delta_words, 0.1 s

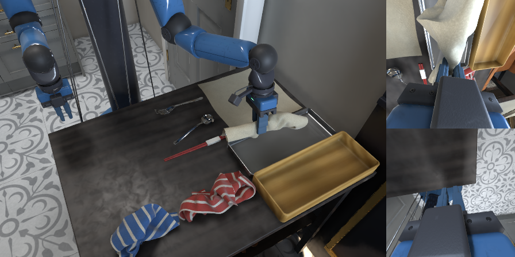R -423 708 671, 0 100 0, -89 0 -46, 14. L 197 679 588, 10 98 -20, 29 -22 -93, 15. Base. Camera 790, 0 76 65, 100 1 0

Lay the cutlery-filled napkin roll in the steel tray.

R right 0 L right 35 down 2 near 7 tipnear 1 ccw 4 close 4 B500500500
